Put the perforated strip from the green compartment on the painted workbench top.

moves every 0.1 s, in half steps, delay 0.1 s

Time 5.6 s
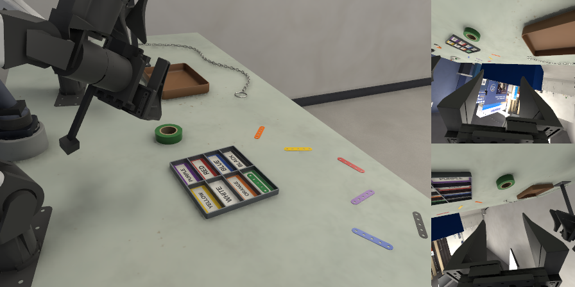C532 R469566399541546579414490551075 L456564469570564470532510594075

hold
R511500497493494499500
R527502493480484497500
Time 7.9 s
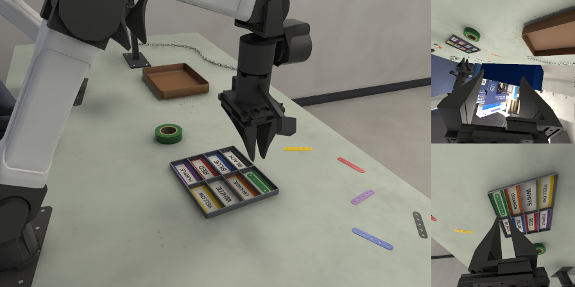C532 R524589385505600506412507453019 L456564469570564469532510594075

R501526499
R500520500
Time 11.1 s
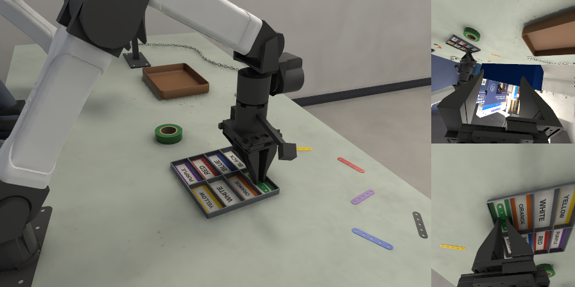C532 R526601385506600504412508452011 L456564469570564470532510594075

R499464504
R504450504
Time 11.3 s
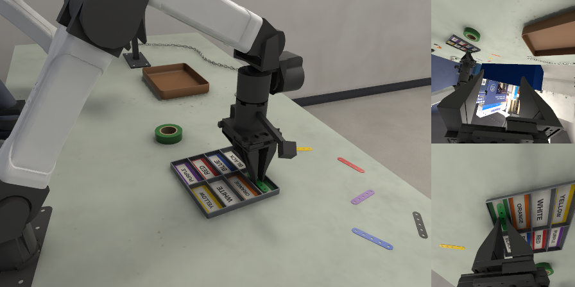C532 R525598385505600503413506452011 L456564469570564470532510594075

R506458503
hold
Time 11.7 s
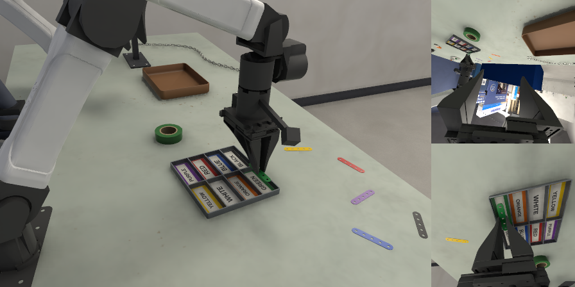C532 R525594385505600503413505452011 L456564469570564470532510594075

R514482475
R528478446
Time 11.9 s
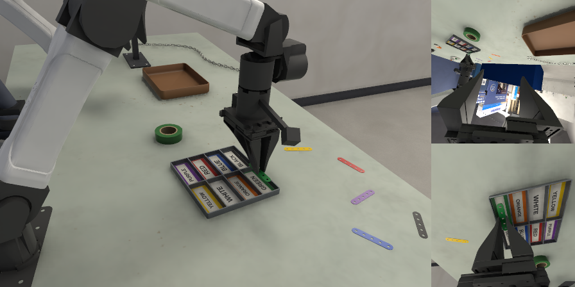C532 R526594384505600503413505452011 L456564469570564469532510594075

R538480425
R541488417
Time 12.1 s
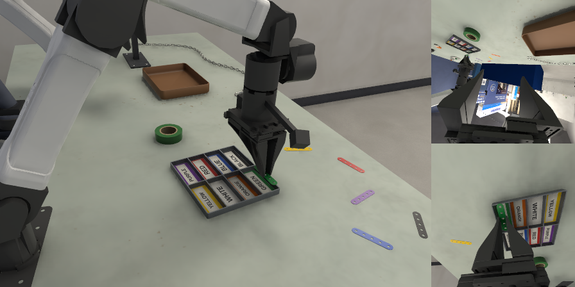C532 R530592377505600503413506452011 L456564470570564470532510594075

R543496412
R543508415
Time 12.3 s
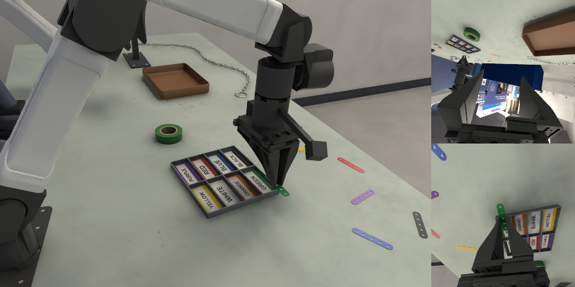C532 R534592368505600503413506452011 L456564469570564469532510594075

R534526432
R524542453
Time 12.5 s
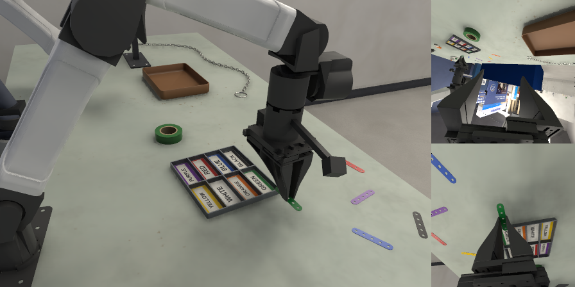C532 R538594361506600503413507451011 L456564469570564470532510594075

R510544476
R500536492
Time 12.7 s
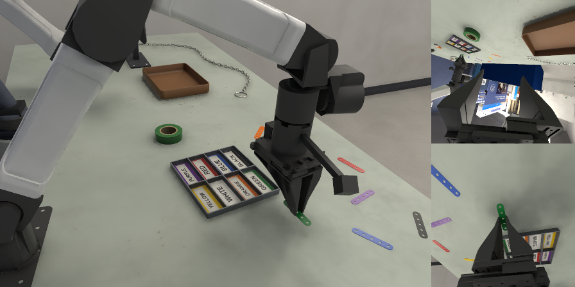C532 R539598358506600504413507452011 L456564469570564469532510594075

R497526497
R499522501
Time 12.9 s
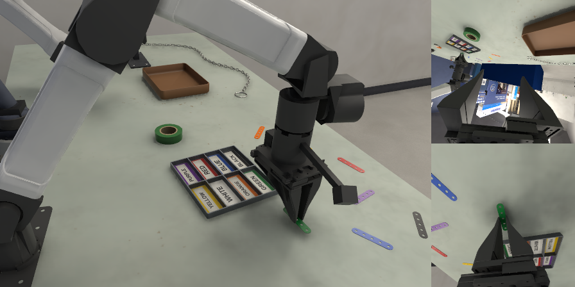C532 R539600358506600503413507452011 L456564469570564470532510594075

R499520501
R499520499
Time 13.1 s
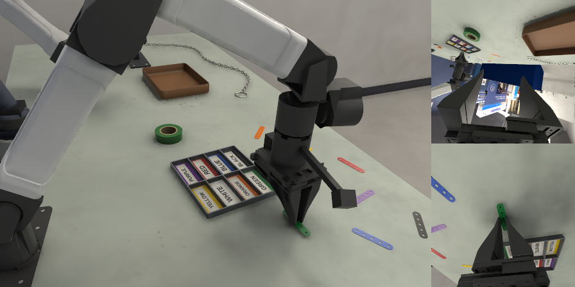C532 R539601358506600503413507452011 L456564469570564470532510594075

hold
R497514500
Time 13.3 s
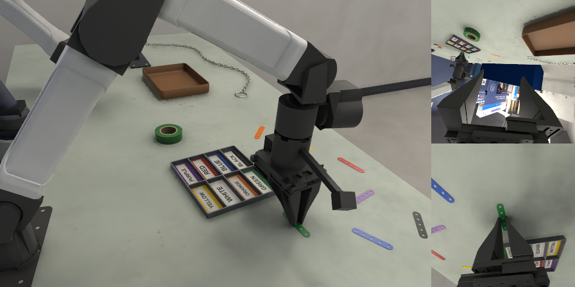C532 R539601358507600503413507452011 L456564469570564470532510594075

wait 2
R496514499500500503514
hold
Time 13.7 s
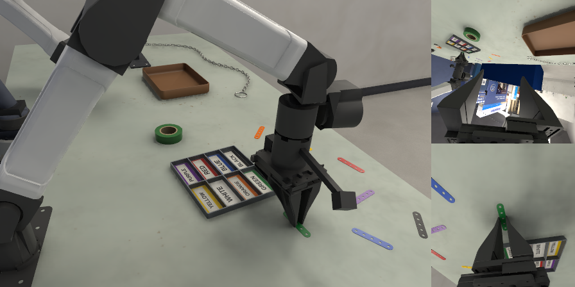C532 R540601358507600503413508452024 L456564469570564469532510594075

R492516500
hold
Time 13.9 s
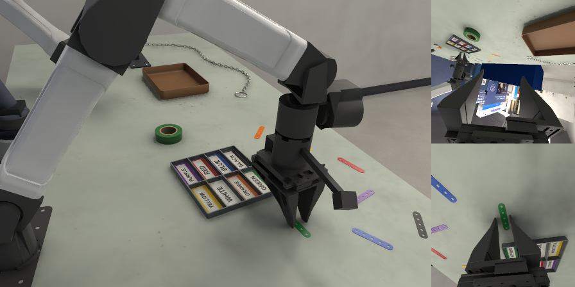C532 R540601358508600503413508452025 L456564469570564469532510594075

R492506497501500504504
R492490497
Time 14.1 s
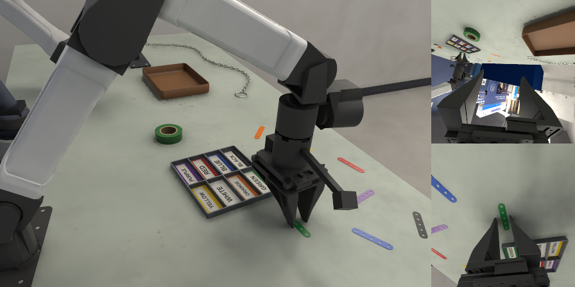C532 R540601358508600504413509452029 L456564469570564470532510594075

R490468499501500496515
R497442500504500479500
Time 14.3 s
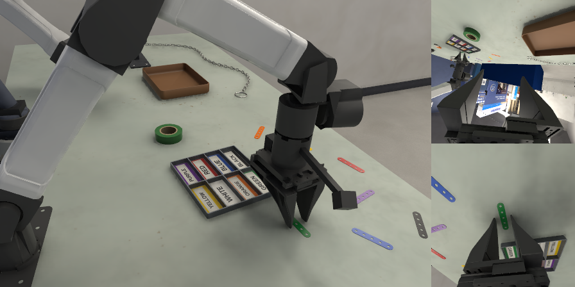C532 R539598358509600504413510451044 L456564469570564470532510594075

R500424500507500462515
R499422499509500455500
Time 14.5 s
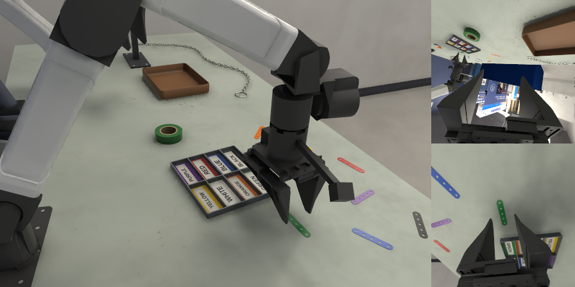C532 R539593358519598506415519452059 L456564469570564470532510594075

R496432499507500456515
R493446499507500459500
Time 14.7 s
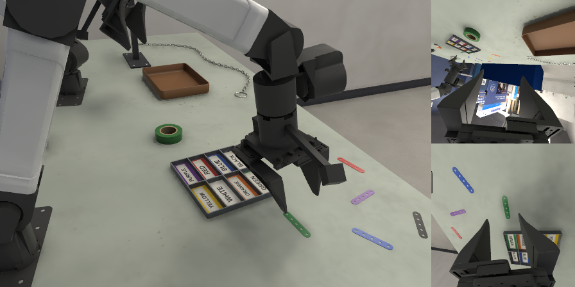C532 R539585358534594509419534452074 L456564469570564469532510594075

R489452497509500458500
R484452496509500458500
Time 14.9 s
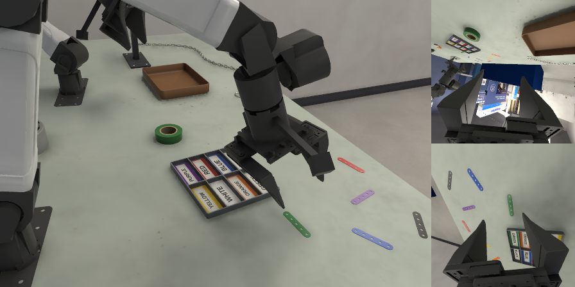C532 R538581358546588511424546453074 L456564469570564469532510594075

R483450497509500458500
R479452499507500456500
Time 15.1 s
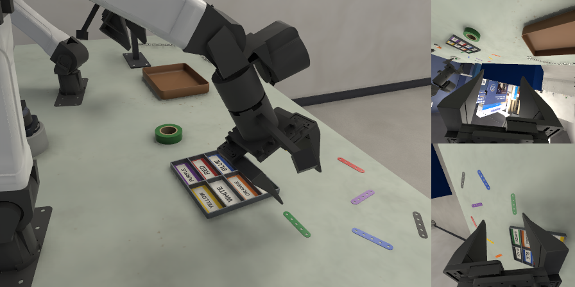C532 R536576357558580514431557455074 L456564469570564470532510594075

R477458497509500455500
R480468497507500456500
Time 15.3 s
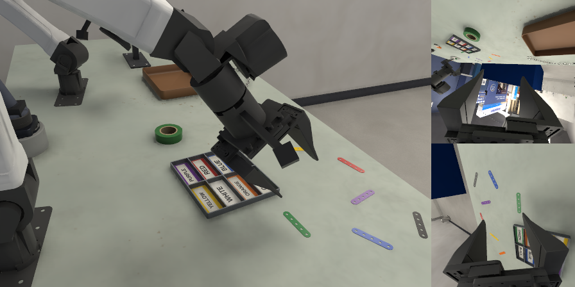C532 R534572357569570516441568457074 L456564469570564470532510594075

R486480497506500466500
R492490500503500480500
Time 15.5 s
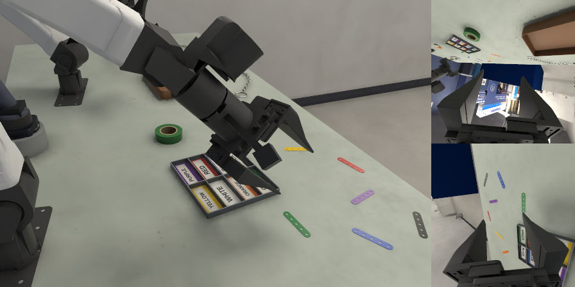C532 R532570357577561517449576458074 L456564469570564470532510594075

hold
R500494500
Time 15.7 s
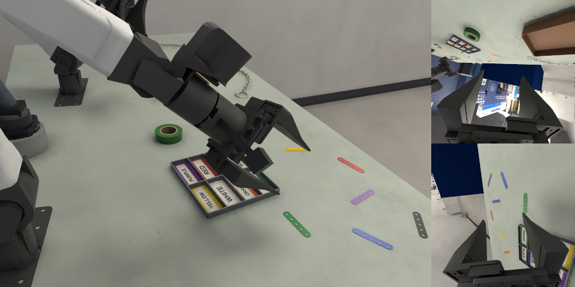C532 R532570357579559517451577459074 L456564469570564469532510594075

hold
hold
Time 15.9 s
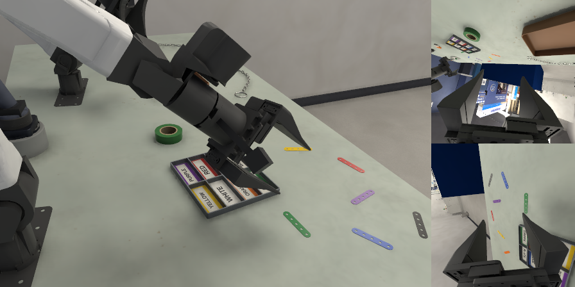C532 R532569356579559517452577459074 L456564469570564470532510594075

hold
hold
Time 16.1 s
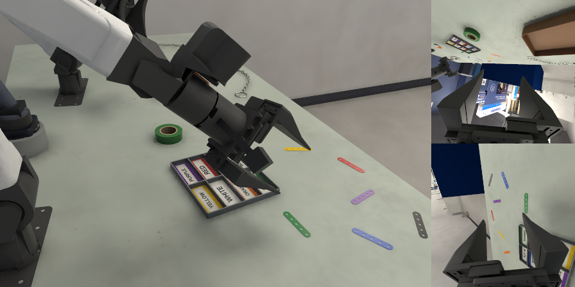C532 R532569356579559517452577459074 L456564469570564470532510594075

hold
hold
